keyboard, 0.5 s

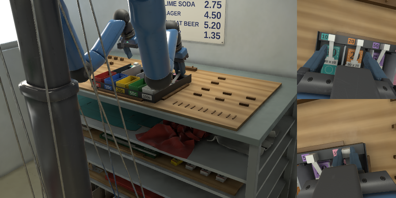R 125 453 1382, 21 94 28, 80 0 -60, 19. L -74 401 1491, 26 91 33, 79 -1 -61, 94. Base. Camera 514, -2 39 92, 100 5 0

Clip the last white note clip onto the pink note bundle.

R> a1 f11 x19
